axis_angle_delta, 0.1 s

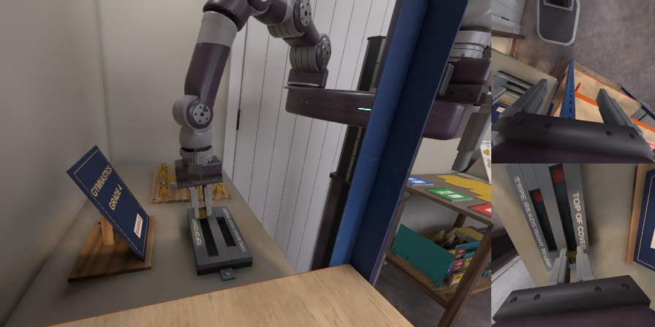R 454 -103 897, -12 3 -99, 95 -29 -12, 17. L 269 209 1111, 0 0 -100, 0 100 0, 94. Base. Camera 672 307 1166, -60 -74 -30, -79 60 11

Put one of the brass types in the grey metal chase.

right position: 0.0 0.0 -0.2; rotation: -0.32 -0.95 -0.01 3.4; gripper: 1.0
left position: 0.0 0.0 0.0
base: 0.0 0.0 0.0
